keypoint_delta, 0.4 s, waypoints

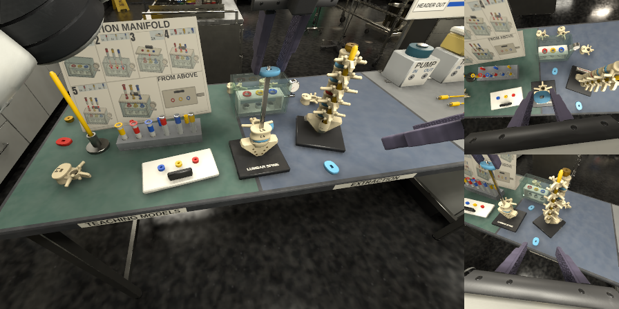R 326 258 295, -24 78 57, 92 -1 40, 75. L 73 175 412, -9 94 32, 97 1 26, 43. Base. Head 5 46. Camera 441, 0 72 69, 100 0 0

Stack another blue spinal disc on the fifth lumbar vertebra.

R500500500500499500500500500 L499508498495499496512499507 B500500500
